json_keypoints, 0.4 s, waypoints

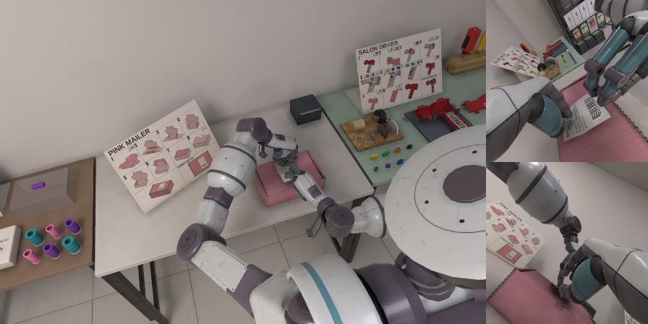R 608 29 984, 82 11 -56, 54 19 82, 19, tips 22 38 153, 30 77 154, 6 77 154. L 715 16 956, 0 0 -100, -4 100 0, 0, tips 22 -49 152, 30 -68 153, 6 -70 153. Base. Camera -107 327 2029, 63 -11 -77, -29 -95 -11
{"right": {"points": [509.5, 15.9, 1050.8, 597.8, 25.1, 967.7, 618.6, 32.5, 999.8], "thumb": [21.8, 37.9, 153.0], "index": [30.3, 77.4, 154.2], "middle": [6.3, 77.3, 154.2]}, "left": {"points": [715.5, 15.6, 1076.0, 714.5, 25.6, 956.0, 715.4, 5.7, 956.0], "thumb": [22.0, -48.6, 151.6], "index": [29.6, -68.0, 153.5], "middle": [5.8, -69.9, 153.2]}, "base": [0.0, 0.0, 0.000]}

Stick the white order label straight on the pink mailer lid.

{"right": {"points": [499.3, -1.8, 1070.7, 585.8, 7.8, 985.8, 607.6, 15.1, 1017.9], "thumb": [21.6, 38.0, 153.0], "index": [30.2, 77.5, 154.2], "middle": [6.3, 77.5, 154.3]}, "left": {"points": [711.3, 16.1, 1085.1, 709.7, 29.7, 965.1, 710.9, 2.0, 965.1], "thumb": [21.4, -43.6, 152.6], "index": [29.6, -72.8, 154.5], "middle": [5.8, -72.9, 154.2]}, "base": [-0.1, -0.1, 0.000]}
